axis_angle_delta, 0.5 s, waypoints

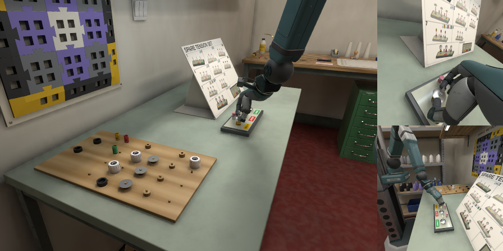R 428 -387 43, 26 10 -96, 34 -94 0, 13, tips 17 27 107, 17 66 108, 6 44 68. Base. Camera 316 395 375, 32 -85 -42, -93 -36 0

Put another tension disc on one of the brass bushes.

position: 0.0 0.0 -1.9; rotation: 0.24 -0.57 -0.79 3.2; gripper: 1.5; thumb: 0.0 -0.2 0.0; index: 0.0 0.2 0.0; middle: 0.0 0.0 0.0
base: 0.0 0.0 0.0
